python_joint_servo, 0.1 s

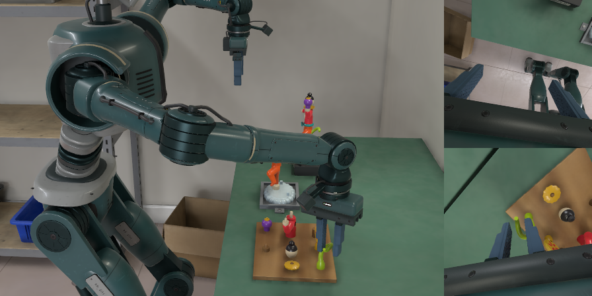R joints 87 46 -102 76 -89 76 -31, 541 -313 71, 0 0 -100, -87 48 0, 23. L joints -8 109 18 126 -70 87 -140, 325 343 252, 0 0 -100, 0 -100 0, 110. Torso joints 374. Base. Camera 413 -1366 702, -8 93 -37, 100 8 -1
right.servo_j([1.515, 0.804, -1.776, 1.320, -1.551, 1.327, -0.547])
right.gripper.move(0.023)
left.servo_j([-0.132, 1.895, 0.308, 2.205, -1.214, 1.512, -2.447])
left.gripper.move(0.110)
torso.move(0.374)
base.move(0.000, 0.000, 0.000)

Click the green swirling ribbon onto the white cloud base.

right.gripper.move(0.000)
